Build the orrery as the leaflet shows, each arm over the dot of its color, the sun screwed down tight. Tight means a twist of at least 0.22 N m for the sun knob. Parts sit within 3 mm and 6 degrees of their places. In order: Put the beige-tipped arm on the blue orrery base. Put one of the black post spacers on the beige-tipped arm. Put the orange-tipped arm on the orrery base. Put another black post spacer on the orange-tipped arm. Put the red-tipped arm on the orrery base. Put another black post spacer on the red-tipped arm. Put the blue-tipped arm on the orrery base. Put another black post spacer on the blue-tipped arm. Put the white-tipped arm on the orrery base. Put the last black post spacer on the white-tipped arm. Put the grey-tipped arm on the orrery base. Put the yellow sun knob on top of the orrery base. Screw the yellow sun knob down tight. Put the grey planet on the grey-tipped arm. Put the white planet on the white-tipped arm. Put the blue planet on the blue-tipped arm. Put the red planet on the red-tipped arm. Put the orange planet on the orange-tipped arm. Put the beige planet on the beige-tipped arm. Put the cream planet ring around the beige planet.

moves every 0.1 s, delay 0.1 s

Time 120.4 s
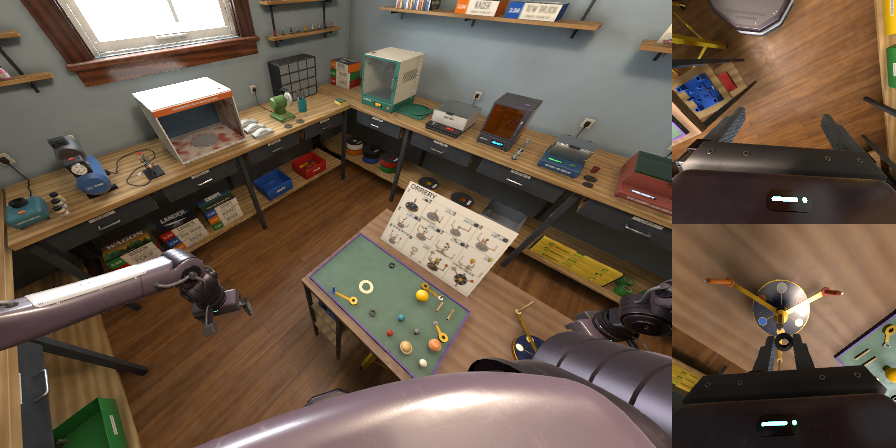C549 R663677293500600500400500495025e622578239 L416683312500600500403500474110e383570262

hold
R498499499
hold
hold
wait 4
R502505493
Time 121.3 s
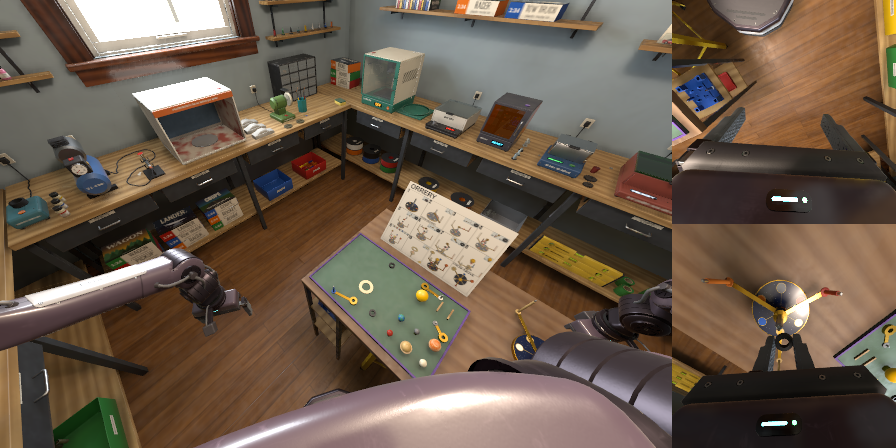C549 R663677293500600500400500495025e622578239 L416683312500600500403500474110e383570261

R505511488
R504514490
R501513496
R500510499
R499509500
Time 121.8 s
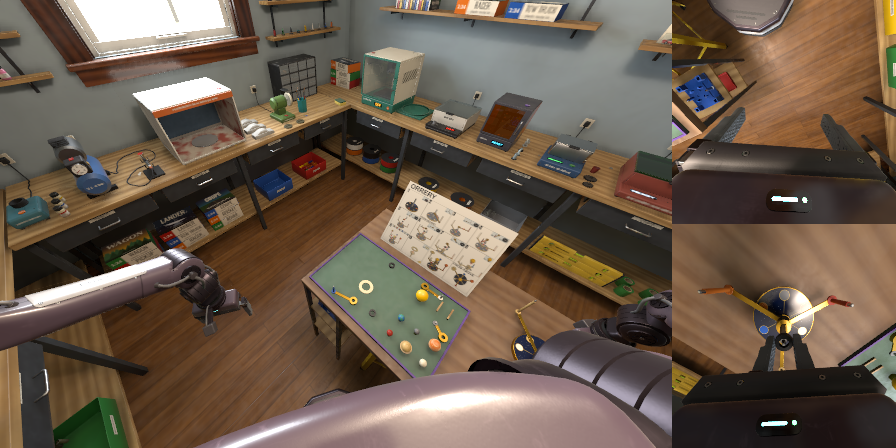C549 R665685290500600500400500495025e621581240 L416683312500600500403500474110e383570262

R499513499
R499518498
R499522498
R499523498
R499519498
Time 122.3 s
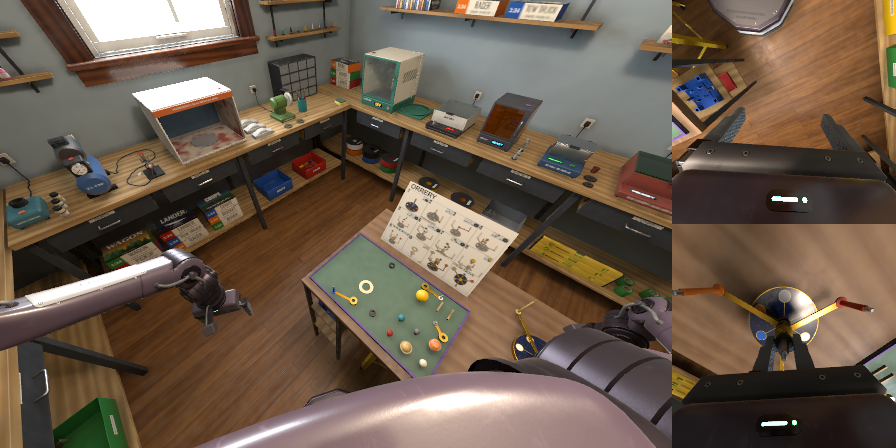C549 R665695290500600500400500495025e619586246 L416683312500600500403500474110e383570261

R499512498
R498505499
hold
hold
hold
